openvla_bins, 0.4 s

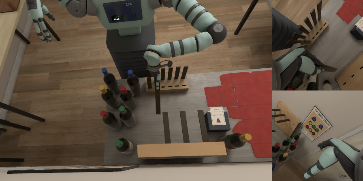R -318 -231 636, 12 39 91, 2 92 -39, 81, tips 13 -10 103, 18 89 104, 3 90 105. L 116 -15 921, 8 98 16, -11 17 -98, 5, tips 12 -28 105, 17 -44 106, 3 -47 105. Base. Camera 1140, -12 -39 -91

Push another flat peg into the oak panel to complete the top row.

128 128 128 128 128 128 255 128 128 128 128 128 128 128 128 128 112 149 117 74 133 135 0 128 128 128 128 128 128 128 128 128 128 128 128
